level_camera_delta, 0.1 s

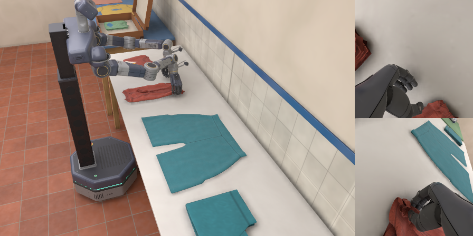R 21 1211 1854, -3 100 9, 33 9 -94, 1, tips 16 43 121, 21 59 124, 4 58 124, -12 55 122, -27 57 110. L -34 1178 2030, 19 81 -56, 26 -59 -77, 35, tips 15 -21 124, 21 -72 125, 4 -72 125, -13 -72 122, -28 -74 109. Base. Camera 1226, 1 62 79, 100 -1 0

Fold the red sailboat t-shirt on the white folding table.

R499500500508500503499t501507498i500493497m500497499r500500500l500500500 L500500500500500500501t500500500i500501500m500501500r500500500l500500500 B500500500
